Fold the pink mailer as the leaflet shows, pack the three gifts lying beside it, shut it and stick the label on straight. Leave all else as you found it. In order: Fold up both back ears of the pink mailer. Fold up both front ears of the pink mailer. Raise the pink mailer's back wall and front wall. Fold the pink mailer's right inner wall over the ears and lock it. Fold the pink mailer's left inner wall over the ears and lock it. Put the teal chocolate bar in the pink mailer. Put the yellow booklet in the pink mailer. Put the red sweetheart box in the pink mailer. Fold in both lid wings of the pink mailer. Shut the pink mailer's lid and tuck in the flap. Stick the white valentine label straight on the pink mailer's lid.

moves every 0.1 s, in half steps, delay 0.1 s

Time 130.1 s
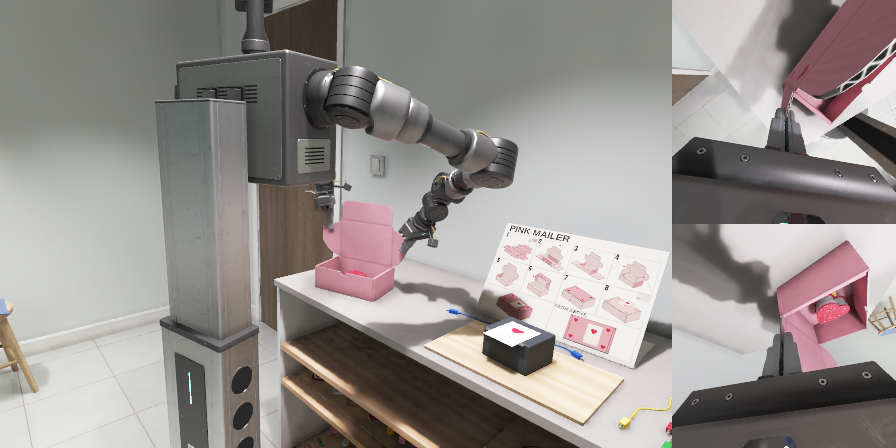C511 R564593594468580551415500447002e600512503 L503584634518598499491500400002e436489641

R484500495500536500500 L500500486500462500500
R484500495500536500500 L502500488498462500500
R484500495500534500500 L504500488498462502500
R484500497500534500500e492516502 L504500488500460502500
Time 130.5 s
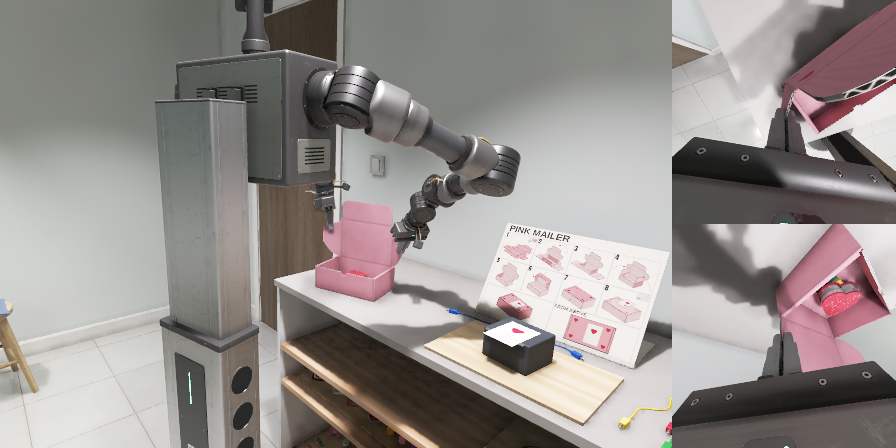C511 R560593592484580558404500473002e599517499 L503584631517598503521500402002e437492641

R484500499500536500500e490518508 L504500488500460500500
R482500499500536500500e488518514 L504500488500462500500
R482500499500536500500e487520516 L504500488500462500500
R482500501500534500500e483520523 L506500488498462500500
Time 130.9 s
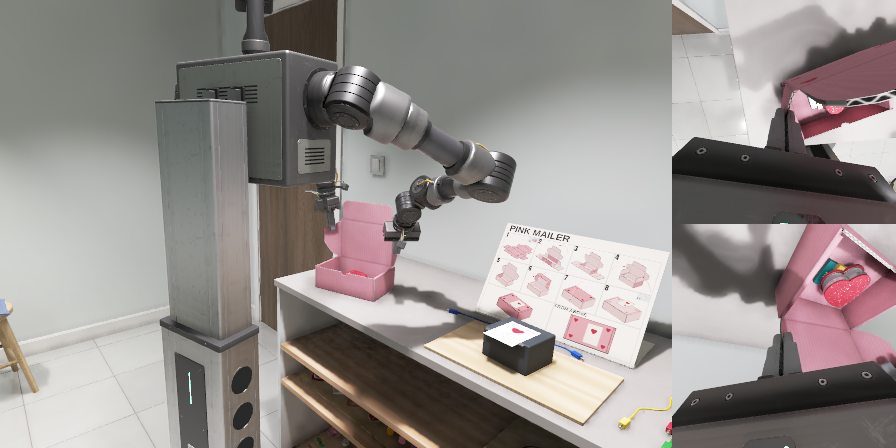C511 R557593592497580560400500495002e598520501 L504584629516598508544500410002e439493640

R482502501500536500500e479522529 L506500488498460500500
R484502503500536500500 L508500490500460500500
R484502503500536500500 L508500490500460500500e528498489
R484502505500534500500 L508500490500462500500e532488489
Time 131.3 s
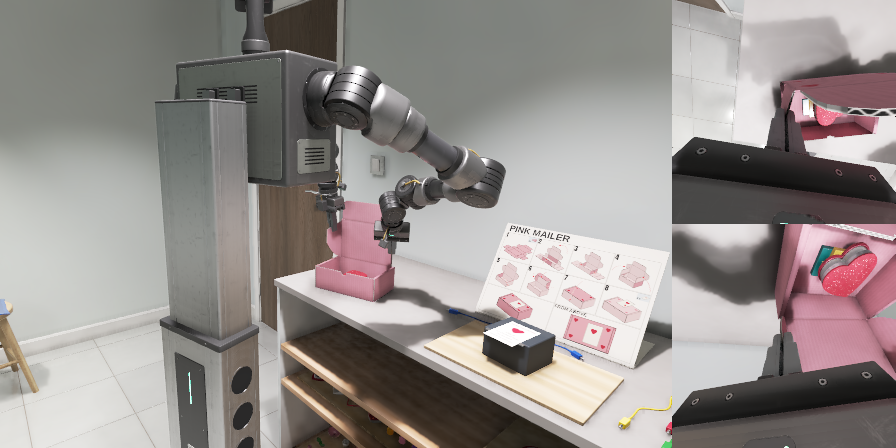C511 R554593592513580559402500521002e593524506 L505584626513598512566500425002e443495638

R484502505502534498500 L508500490502462500500e532484489
R484504505506536496500 L508502488504462496500e526494489
R482504505508534496500e447548528 L506502486506462494500e526492489
R484506501510526496500e463530521 L502504486508470494500e524488489
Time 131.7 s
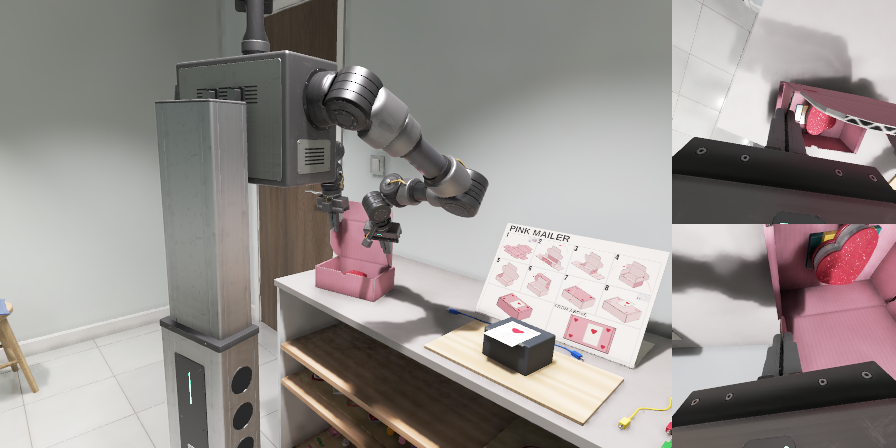C511 R551593593528579555410500544002e585532513 L507584624511598517584500445002e449493636

R486508498512518494500e487504518 L498504486510480492500e518494491
R488510494516508489500e515462532 L493508484514492490500e508506496
R490514490518502487500e524426557 L489510482518496489500
R492516488520500487500e511410586 L489512480520500487500e516510489
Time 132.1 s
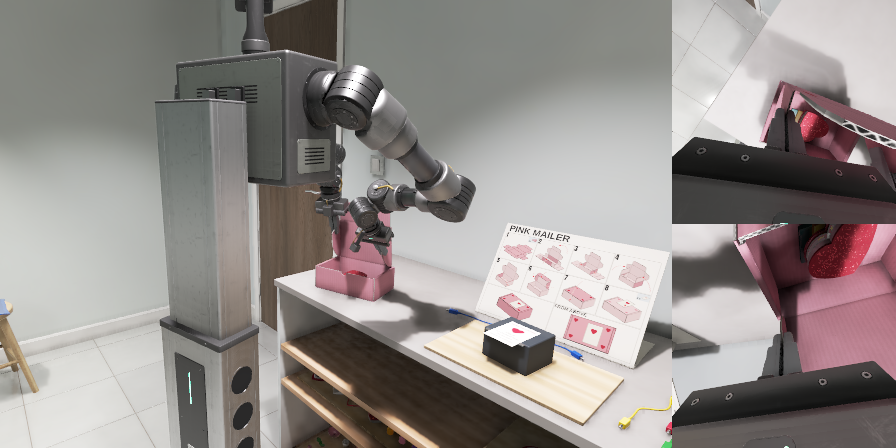C511 R548594593539572557418500557002e581533518 L507585622514595526591498459002e452492634

R494518486522500485500e481418601 L487514480522500485500e527502483
R496520486521500483500e455444597 L487516480522502485500e537506479
R496520486521498483500e441472580 L487516480522502487500
R496520488522500485500 L487518480522500487500e543524467
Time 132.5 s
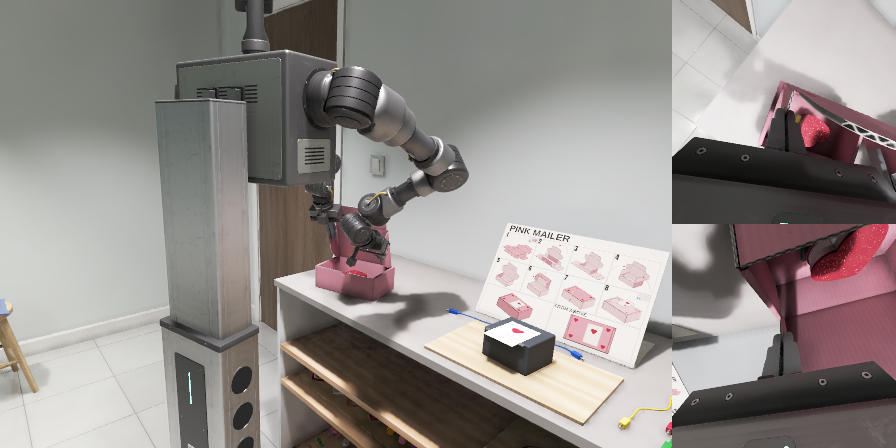C511 R547597590546558568418499557002e578516537 L504588618523588541591496459002e457494631

R498520488522500485500 L489518480520500487500e551520458
R498516490516500487500 L491516484516500489500e549512458
R498512492512500492500 L494510488510500494500e537506467
R498506496506502496500 L496506494504500496500e519502479
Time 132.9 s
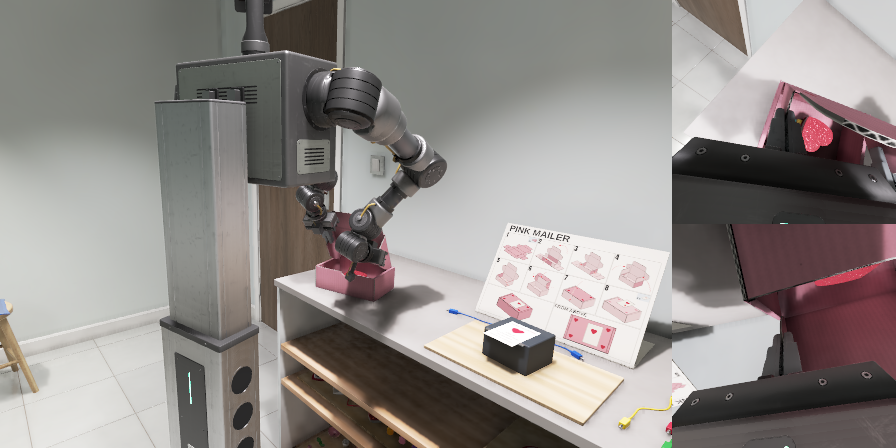C511 R546601589550542576417498555002e567517548 L503591615531578554590493457002e467498623

hold
hold
L500500500498498500518
hold
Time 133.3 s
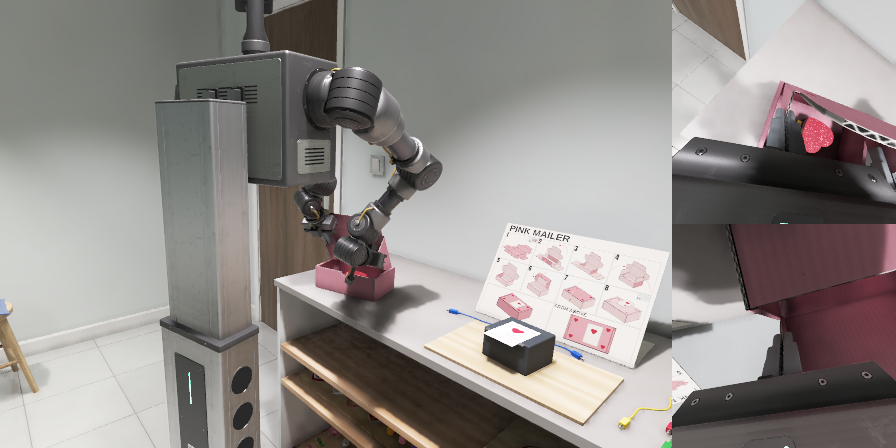C511 R546601588551539577417498556002e565518548 L502592614533577555590493457002e470498620

hold
hold
L500500498
hold
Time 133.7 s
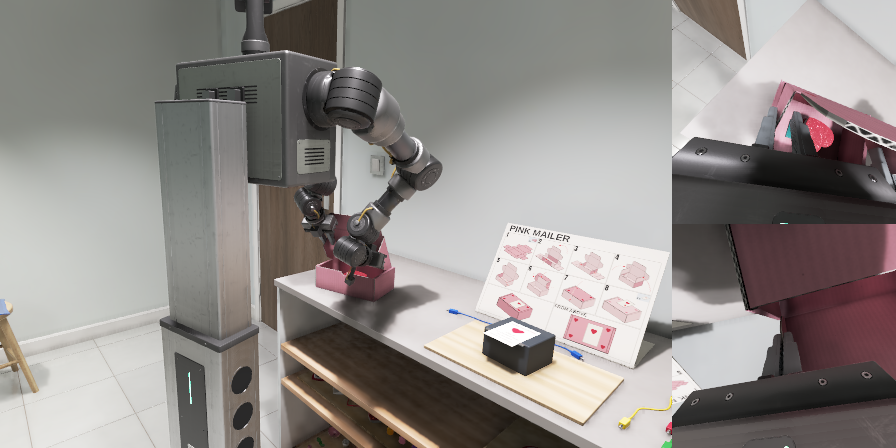C511 R546601588551539577417498556002e565519548 L502592614532577555590493458020e470498621

hold
L498492494e512488492
L494482486e527474481
L479464479498498500500e543450469
L463450477496494500506e551430460
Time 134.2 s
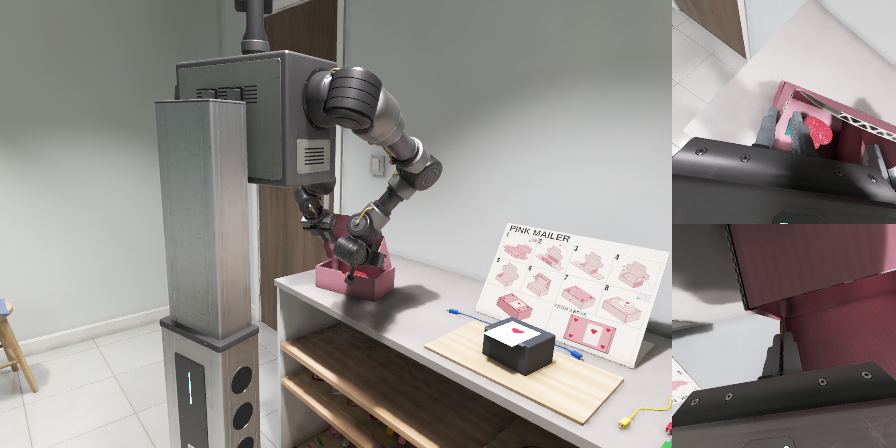C511 R545601588551539577417498556002e565518548 L501590612532577555590492458020e472496619

L444444500490480498500e531410479
L427450532482464499514e483408527
L442450554474450497500e434412568
L476444559468440495508e405408581
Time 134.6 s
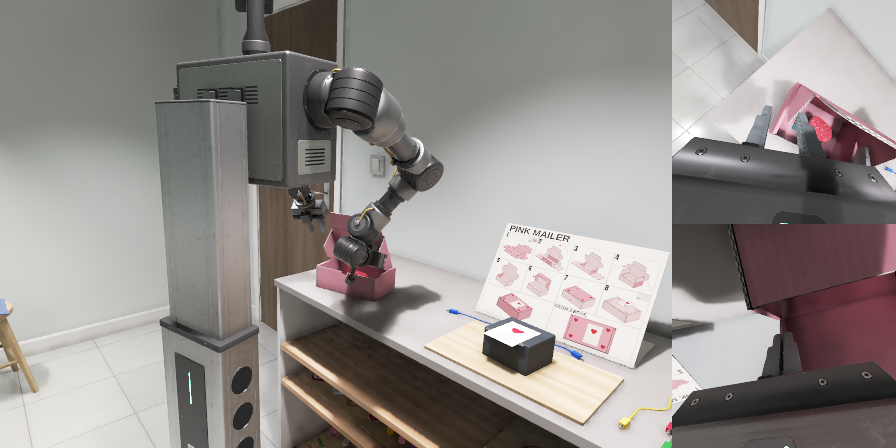C511 R546601588551539576417499556002e565519548 L489578615522582552597487479034e473476620

L510436556464434493500e402410569
L526434549464434493507
L533442537464436493500
L541454527464436493510
